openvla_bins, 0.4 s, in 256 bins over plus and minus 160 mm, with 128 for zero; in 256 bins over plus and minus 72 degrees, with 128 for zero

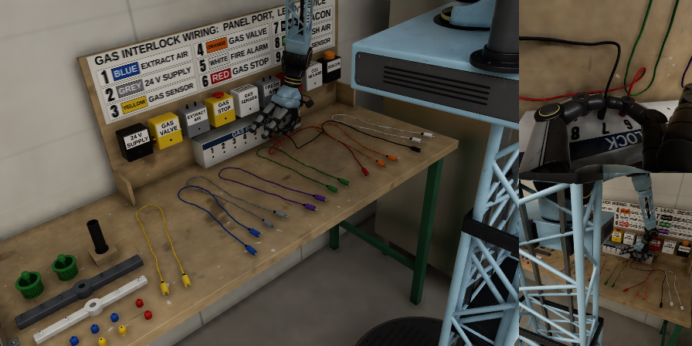R 82 -146 1588, -18 91 38, -70 16 -69, 0, tips 0 -13 159, 30 126 156, 0 8 160, -30 126 156. Base. Camera 757, -9 -85 -53

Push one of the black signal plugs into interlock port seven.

128 128 128 128 128 128 25 128 123 128 128 128 128 128 132 128 128 128 128 128 128 128
